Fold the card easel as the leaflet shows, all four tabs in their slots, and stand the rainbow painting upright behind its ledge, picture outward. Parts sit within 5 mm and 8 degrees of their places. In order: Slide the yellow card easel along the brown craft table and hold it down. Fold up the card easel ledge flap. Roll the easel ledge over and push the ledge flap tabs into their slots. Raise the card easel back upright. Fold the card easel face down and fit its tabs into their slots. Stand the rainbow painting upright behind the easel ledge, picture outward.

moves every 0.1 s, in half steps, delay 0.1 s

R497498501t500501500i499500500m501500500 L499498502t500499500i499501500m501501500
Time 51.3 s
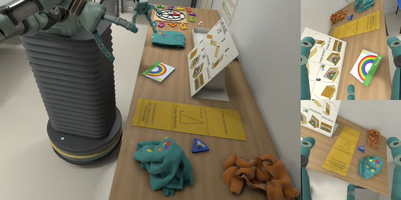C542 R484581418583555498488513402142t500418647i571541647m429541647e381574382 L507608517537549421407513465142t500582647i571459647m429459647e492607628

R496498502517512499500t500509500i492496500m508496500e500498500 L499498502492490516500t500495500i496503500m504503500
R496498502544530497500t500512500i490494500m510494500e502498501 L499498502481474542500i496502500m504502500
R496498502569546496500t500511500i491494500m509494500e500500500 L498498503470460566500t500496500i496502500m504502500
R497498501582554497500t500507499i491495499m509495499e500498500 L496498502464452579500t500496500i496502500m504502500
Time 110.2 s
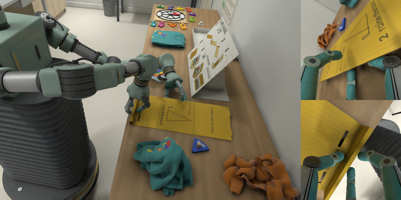C542 R493664419482598503403482513032t500476646i521512646m479512646e455590368 L546665435527534410412547491040t500528647i524486646m476487646e460657488

R494498498 L497496498
L495496497
hold
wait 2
R496486500
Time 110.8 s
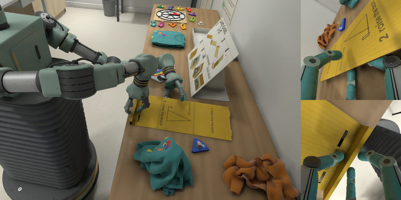C542 R492664419482598503403482513032t500476646i521512646m479512646e455590368 L546665435527534410412547491040t500528647i524486646m476487646e460657488

R497476498t500503500i497498500m503498500 Lt500501500
R499460497504494498500t500504500i496498500m504498500
R503452492510488495500t500504500i496498500m504498500
R509456486519474488500t500504500i496498500m504498500 Lt500499500
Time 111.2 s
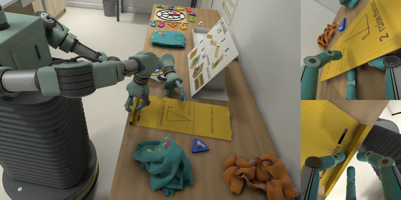C542 R492661419482598503402482511026t500479646i518510646m482511646e454588368 L546665435527534410412547491040t500529647i524486646m476487646e460657488

R513466480530462483500t500504500i496498500m504497500 Lt500499500
R518478476535454477500t500504500i496498500m504497500
R520484472538450474500t500504500i496497500m504497500
R520488472537450471500t500504500i496497500m504498500
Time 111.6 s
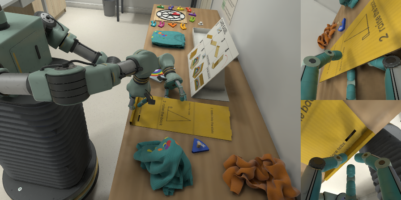C542 R496655416491598518401493485015t500485646i513508647m487508647e451587356 L546665435527534410412547491040t500528647i524486646m476487646e460657488

R520490472535448467500t500504500i496497500m504498500
R520494475534450465500t500504500i495498500m504498500
R520498475532450464500t500504500i495498500m504497500
R520502475532452461500t500504500i495497500m504497500
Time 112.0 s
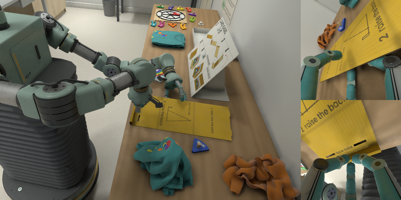C542 R500654412501593536411517458004t500490646i508505647m491505647e448593343 L546665435527534410412547491040t500528647i524486646m476487646e460657488

R520506472531454458500t500504500i495497500m505497500
R520510472528454456500t500504500
R521514473527456453500t500502499i496498498m504499498
R520518475524458451500t500505498i493496496m507496496
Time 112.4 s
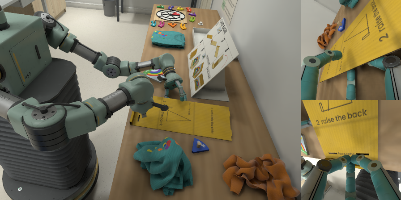C542 R504656408510584553432544442000t500492647i506504648m493504648e443602333 L546665435527534410412547491040t500528647i524486646m476487646e460657488

R519522477525460449500m507496496
R519524477523462448500t500505498i493496496
R519528477520466449500
R514532481516472456500
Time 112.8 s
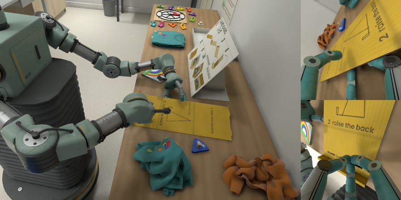C542 R508660405519572567462568437000t500492647i506503648m493503647e438614326 L546665435527534410412547491040t500528647i524486646m476487646e460657488

R511538486512478465500
R505542492508486479500
R503544495505492489500
R500544500
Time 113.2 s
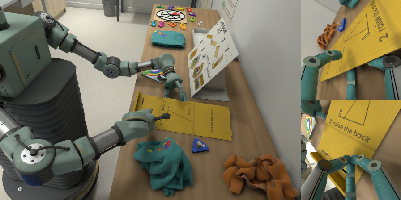C542 R510665403523565572479576439000t500492647i506503648m493503647e436621324 L546665435527534410412547491040t500528647i524486646m476487646e460657488

R499540502
R496538502i494497497 L497494501499502494500
R496538502t500506497i494499497 L497494501497504489500
R497534505t500507497i495501498m506502498 L496492500497508475500
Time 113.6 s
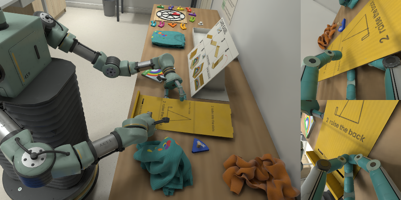C542 R510669402524563574481578440001t500488649i505498646m493497646e435626325 L546665435527533410413549492040t500528647i524486646m476487646e460657488

Rt500507496i495503498 L493488500498510458500
Ri495504499 L490482501497514441500e488520497
Ri495505499 L487478501494518430500
L485468502494520423500
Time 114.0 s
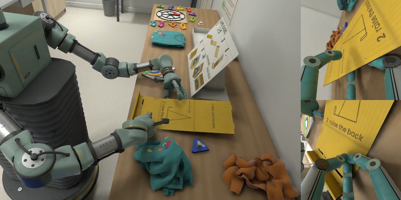C542 R510670402524563574481578440003t500486648i505496645m493495645e435626325 L545663434529526408427568496040t500528647i524486646m475487647e459659489

Rm506506499 L481460504496522420500m502499500
Rt500508496i496506499 L480448506499524419500t500500499m503498500
L478438505501526420500t500496500i497502500m506499500
Rt500507497i496506500m505506500 L478428505500524425500t500497499i497502499m505499499
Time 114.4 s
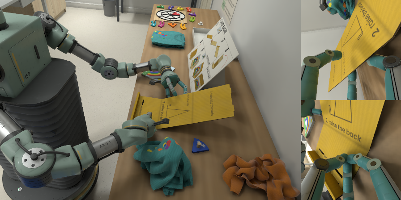C542 R510670402524563574481578440003t500487648i506496644m493496644e435626325 L541655435524511404469595503039t500527646i524486647m474489647e458661491

Rm505506500 L478420505500522432500t500494498i493504497m509501497
L480410506501520442500t500491497i489506496m512503496
Ri496507500 L482402505502518452500e527458510
Rt500506497 L483398504501518458500t500493498i494504498
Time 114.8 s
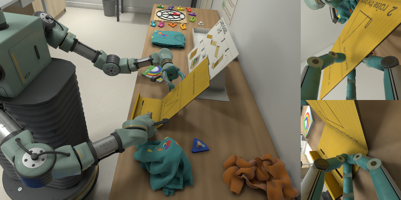C542 R510670402524563574481578440003t500486648i505496644m493496644e435626325 L538643435516505401502600506022t500521645i515491644m484491644e460658494

Ri497507500m505506500 L485400505501516461500t500494499i496503499m504502499
L484400507500518462500t500495499m503502499
Rm505507500 L484400507500520467500t500496499i497502499m503502499
L481402504496524472500t500496499m503502499
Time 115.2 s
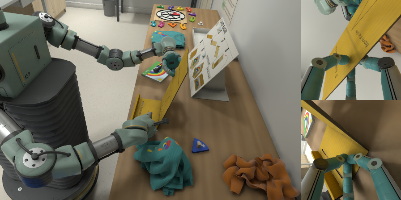C542 R510670403524563574481577440003t500486647i506496643m493496644e435626325 L535627436507503400525597505010t500515644i510494642m489494642e464650496

Ri497507501 L482408505495526478500i498501500m503501500
Ri497508501 L483426504495524482500t500497500i498501500
Rm504507500 L488446504495520490500t500497500i497501500m502500500
Rt500505497 L492468502t500496499i496502499m503500499
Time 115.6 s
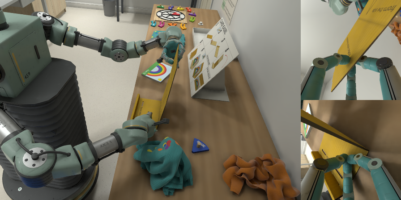C542 R510670403524563574481577440003t500487647i506496643m493496644e435626325 L532613436494501400537593499006t500513644i510495643m491496642e470638497

Li495502498m503501499
Rt500505498 Lt500496499
Lm503500500
Rt500505498 Li494501498
Li495500499m502499500
Ri498509501 Lt500499500i497499500m500498501
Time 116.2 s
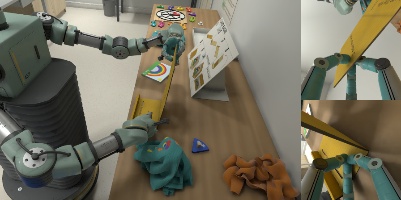C542 R510670403524563574481577440003t500486647i506497643m493496643e435626325 L532610437490500400539592496004t500511645i510496644m493497643e471634497

Lt500500501i499498500m498497501
Rt500504498 Lt500501500i500498500m497496502
Rm504507501 Lt500501500i500498501m497497502
hold
Lt500501500i501499501m498499501
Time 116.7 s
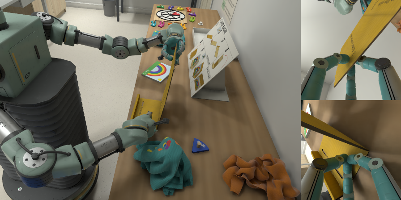C542 R510670403524563574481577440003t500486647i506497642m493496643e435626325 L532610437490500400539592496011t500514646i511494646m488494645e471633498

Rm504508501 Lt500502501i501499501
L499500502501500498500t500503502i503498502m497498502
Lt500498501i498501501m501501501
L497500501499500497500t500496500m502501501
L496500500499502497500t500495500i495503500m504502500
L494500501499504494500t500495500i496503500m504502500
L492500502499506494500t500494500i499500500m504502500
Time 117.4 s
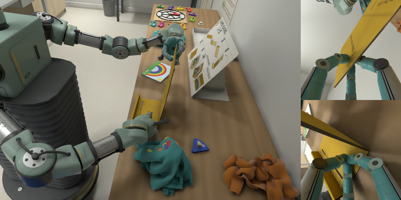C542 R510670403524563574481577440003t500486647i506497642m493496643e435626325 L531610437490500401540592496007t500512647i510494647m490494646e471633498

L491500504498506492500t500493499i500500499m501500500
Rm503508501 L491500504498506492500t500496498i495504497m503502498
L491500504498504492500t500490493i485510491m512507492
L493500503499504494500t500484489i477514484m520511486
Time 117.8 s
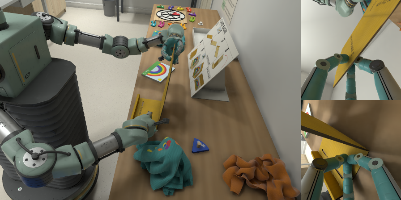C542 R510670403524563574481577440003t500486647i506497642m493496643e435626325 L530610437487500401543590494004t500508648i510493647m492495646e471633498

L493502503499504494500t500481488i475516481m522512484
L494502506500502493500
Rt500503498 L491502506498500485500
L486502508496500472500
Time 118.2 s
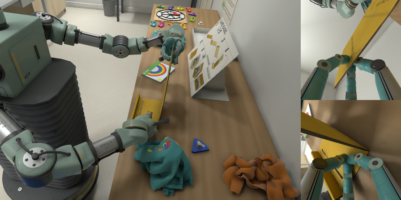C542 R510670403524563574481577440003t500486647i506497642m493496643e435626325 L529610437485500401547588492000t500507646i508494647m494498645e471633498

L477504507492500452500e489530503
Ri498509502 L469508509489500434500
L463512510487500423500
L460518510487500419500t500483489m521510484
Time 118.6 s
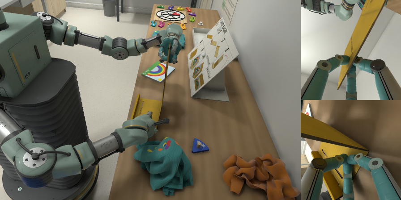C542 R510670403524563574481577440003t500486646i506497642m493496643e435626325 L525610438485500401569571489000t500507646i506493646m493498645e469639500

L459524512487500419500i478517482
L458532511487500419500i480518483m522509484
L458542511486500418500e469558516
L460550510486500418500m523508484
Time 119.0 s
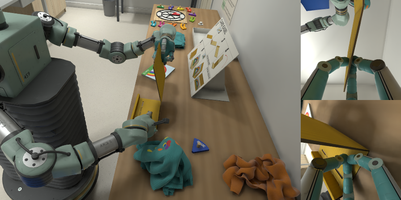C542 R510670403524563574481577440003t500486646i506497642m493496643e435626325 L518613439484500401594532485000t500506645i504492646m493499645e465647503

L465552511486502418500i481520483
L470554510486502418500
L479558508485504419500
L487562506485506419500m523508484
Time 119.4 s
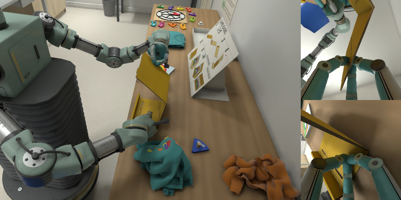C542 R510670403524563574481577440003t500486646i506497642m493496643e435626325 L512621440483500401597485484000t500507646i505493646m493499645e460655506

L494564506486508420500
L500564504487510419500e499502509
L505564503489512420500m523507484
L508564503489512420500
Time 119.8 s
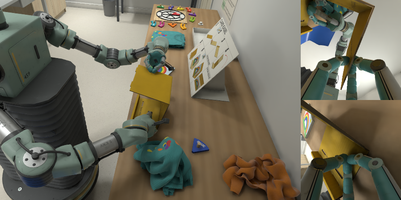C542 R510670403524563574481577440003t500486646i506497642m493496643e435626325 L511630440480501402583447482000t500507646i506493646m493499645e459656507

Rt500504499 L512562503492514419500i481520482
L513562501493512420500
L516558501493512420500
L516554501495512421500i480520482m521509485
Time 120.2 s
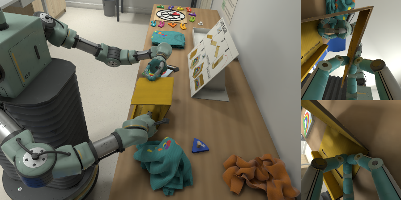C542 R510670403524563574481577440003t500486647i506497642m493496643e435626325 L512640440474506404550416481000t500507646i506493646m493499645e460653508

L515550502498510421500
L508546503500510422500
L495542504500508422500i480519482e491510511
Rt500506498i497508501m505507501 L485536505498506428500
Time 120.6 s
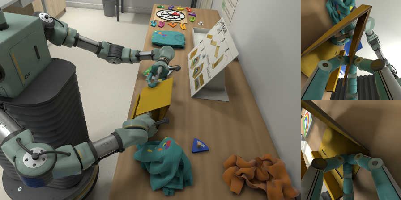C542 R510670403524563574481577440003t500486647i506496642m493496643e435627325 L515649439473517405502402482000t500508646i506495646m493501644e462650510

Rt500510496i492505499m509505498 L482534505500502443500i481517483
Rt500513495i489504498m512504497 L487528506501500461500i481516483
Ri489503497m512503496 L494520506502500478500
Rt500513494m513503496
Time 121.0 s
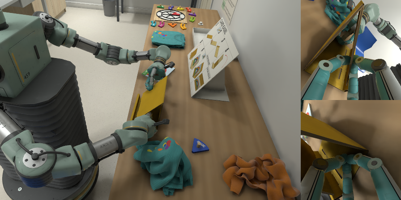C542 R510670403524563574481578440004t500487647i505495643m492495643e435627325 L512652440478523405473405483000t500509646i505496646m492502644e459654512

Rt500514494i489502497
Rm513502496
Rt500515494i488502497
hold
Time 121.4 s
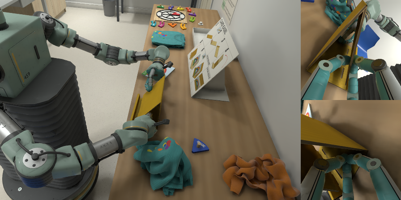C542 R510670403524563574481578440003t500487648i505495643m493495644e435627325 L512653440479524405469406483000t500509646i505496646m493502644e458655513

Ri488501496m514502495 L503508502
L503512502
L501518503
L498522503
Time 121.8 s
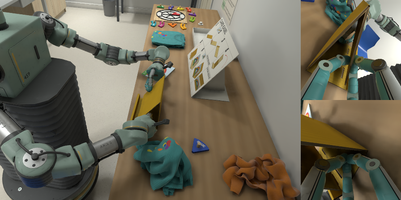C542 R510670402524563574481578440004t500486649i505495644m493494644e435627325 L512654440479524405469406483000t500509646i506496646m493502644e458655513

L498522503
L498518503
L498514503i479515483
Rt500516493m514502495
